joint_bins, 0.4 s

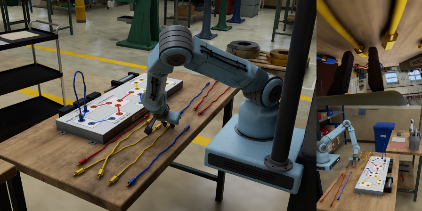R joints -60 58 -47 127 -151 -24 -84, 426 53 20, 3 -55 -84, 100 6 -1, 26. Torso joints 570. Base. Camera -180 1164 685, 46 -79 -42, -86 -50 1

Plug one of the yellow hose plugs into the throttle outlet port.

127 132 126 128 141 129 116 90 128 128 128 128
